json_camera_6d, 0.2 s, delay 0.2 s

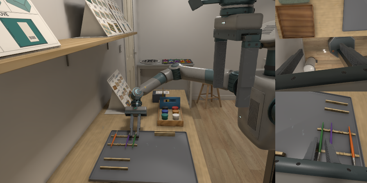R -16 246 1193, -5 89 -46, -99 0 11, 25. L 211 -1 484, 4 95 30, 2 -30 95, 128. Base. Camera 627, -4 -95 -30
{"right": {"position": [-0.016, 0.246, 1.193], "rotation": [-0.100, -0.462, -0.881, -0.994, 0.004, 0.110], "gripper": 0.025}, "left": {"position": [0.211, -0.001, 0.484], "rotation": [-0.999, 0.032, 0.027, 0.016, -0.299, 0.954], "gripper": 0.128}, "base": [0.000, 0.000, 0.000]}

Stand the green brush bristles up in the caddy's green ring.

{"right": {"position": [-0.016, 0.258, 1.197], "rotation": [-0.099, -0.462, -0.881, -0.994, 0.002, 0.111], "gripper": 0.025}, "left": {"position": [0.211, -0.001, 0.484], "rotation": [-0.999, 0.032, 0.027, 0.016, -0.298, 0.954], "gripper": 0.128}, "base": [0.000, 0.000, 0.000]}
